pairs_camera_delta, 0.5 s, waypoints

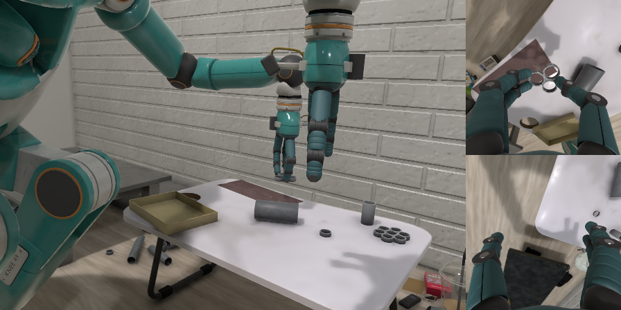R 113 1 485, -3 98 21, 27 -20 94, 126, tips 0 -75 146, 12 74 147, -12 74 147. L 122 41 863, -4 97 22, 7 22 -97, 36, tips 0 27 145, 12 -26 146, -12 -26 146. Camera 560, 3 -98 -21

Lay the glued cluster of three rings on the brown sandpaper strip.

R: position x=+0 y=+0 z=+0 | L: position x=-22 y=+40 z=+58 rotation rx=+0.2 ry=+0.4 rz=+0.2 grip=-15 thumb thumb_x=+0 thumb_y=-10 thumb_z=-3 index index_x=+0 index_y=+9 index_z=-2 middle middle_x=+0 middle_y=+9 middle_z=-2
